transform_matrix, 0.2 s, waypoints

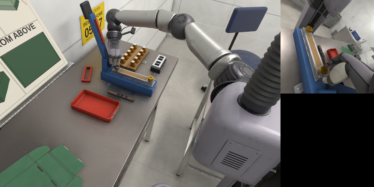R 520 -281 79, 0 0 -100, -47 88 0, 13, tips 13 21 104, 12 57 105, 5 37 63, -9 34 55. Base. Camera 186 395 645, 21 -69 -69, -92 -38 10
matrix: -0.880 -0.474 -0.002 0.520 -0.474 0.880 0.001 -0.281 0.001 0.002 -1.000 0.079; gripper: 0.013; thumb: 0.013 0.021 0.104; index: 0.012 0.057 0.105; middle: 0.005 0.037 0.063; ring: -0.009 0.034 0.055
base: 0.000 0.000 0.000

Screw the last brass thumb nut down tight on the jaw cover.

matrix: -0.883 -0.470 -0.002 0.520 -0.470 0.883 0.001 -0.281 0.001 0.002 -1.000 0.079; gripper: 0.000; thumb: 0.017 0.054 0.090; index: 0.019 0.024 0.090; middle: 0.005 0.037 0.060; ring: -0.009 0.034 0.052
base: 0.000 0.000 -0.001
